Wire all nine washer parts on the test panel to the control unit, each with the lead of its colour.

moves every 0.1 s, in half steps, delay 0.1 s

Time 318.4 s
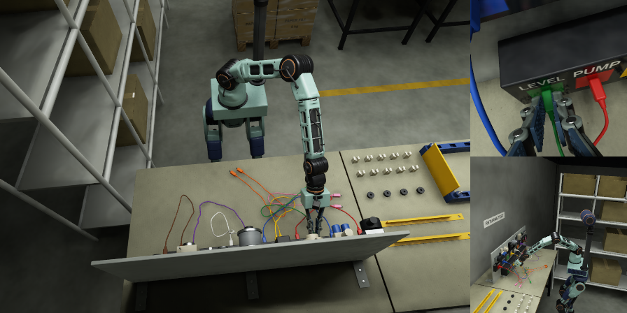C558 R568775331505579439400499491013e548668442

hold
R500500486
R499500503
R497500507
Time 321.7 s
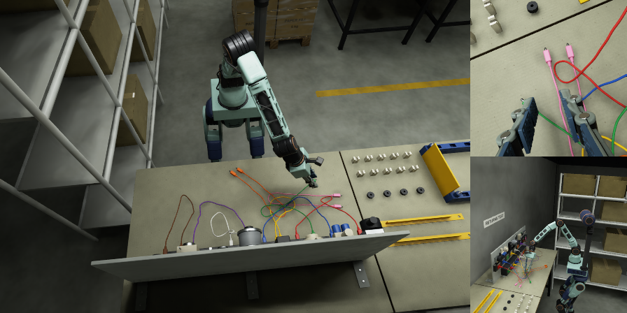C558 R571760381552586500500500400034e497644437

R506534527504436485500
R505538526507438486500
R503544519507452488500
R502546511503472493500
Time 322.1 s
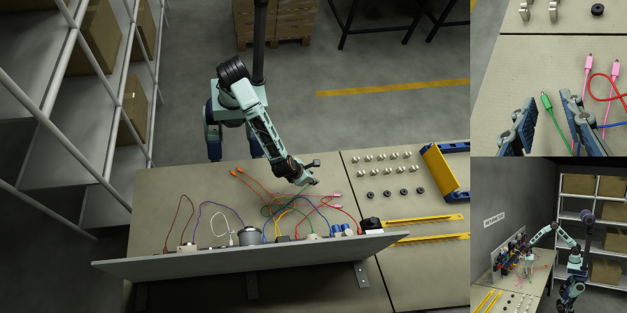C558 R573767387554579530548500412034e493658422

R502530506501488497500
hold
R498500501500500500500
hold
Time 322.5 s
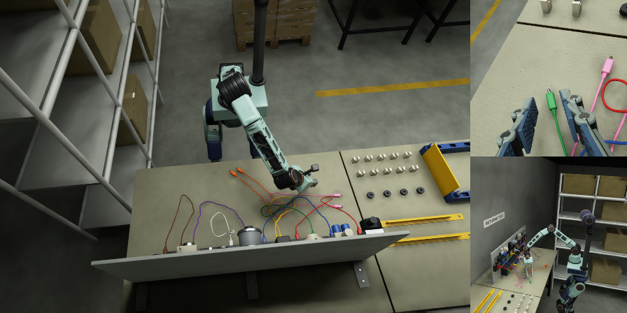C558 R573773388552576538559500419034e494665416

R503502501
R509516506
R514532510
R513540508500498500500
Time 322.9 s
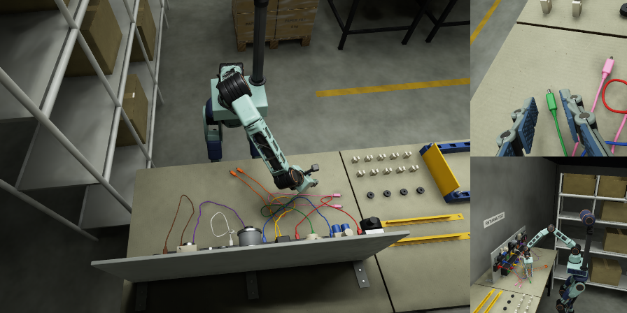C558 R574774389552576538559500419034e494666416

R509540506
R505536504
R501530502e510514493
R500518500e508506497
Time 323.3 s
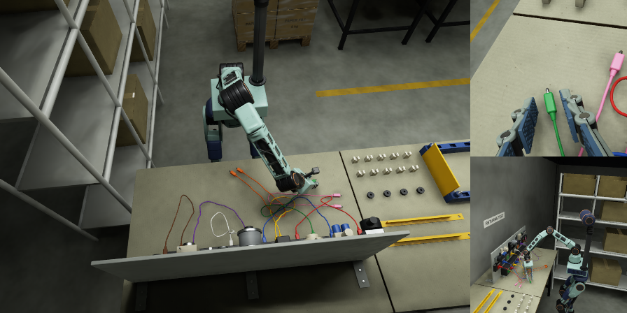C558 R576783391552576539560500420034e496671413

hold
hold
R500500500500500500466
hold
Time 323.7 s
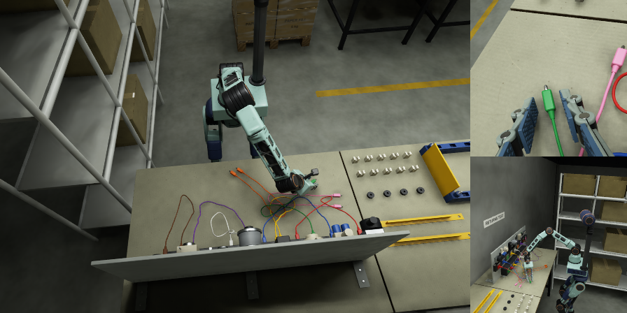C558 R576785391552576539560500420034e497672412

hold
hold
hold
hold
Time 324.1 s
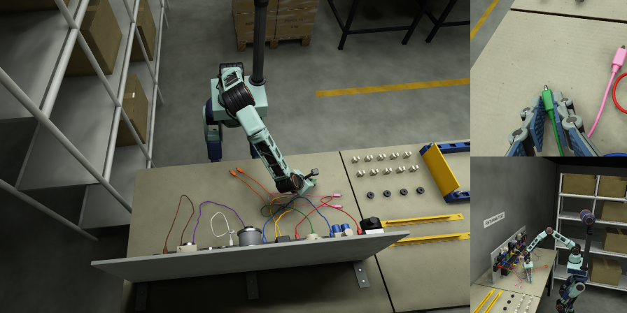C558 R576785391552576539560500420013e497672412

hold
hold
R500472500498502501500
R500444500498508504500
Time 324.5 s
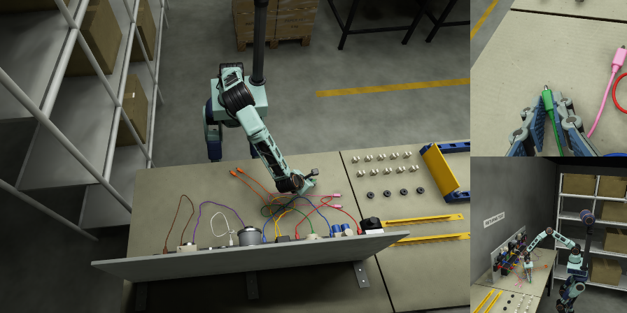C558 R576785391552576539560500420013e497672412

R499422498495526511500
R497418495493546514500
R493420490493558519500
R491428487494560521500
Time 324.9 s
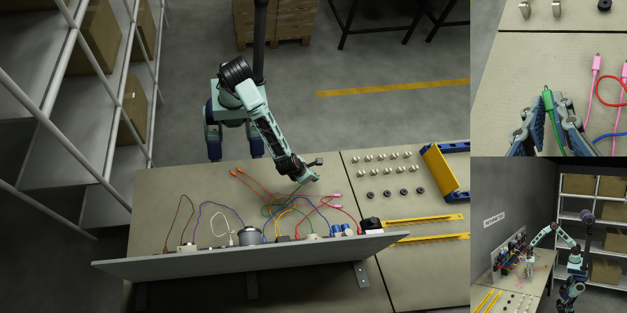C558 R575768390553582521537500407013e496656424

R489436476498560518500
R483444471500560514500
R478452464502562513500
R477460458502562511500
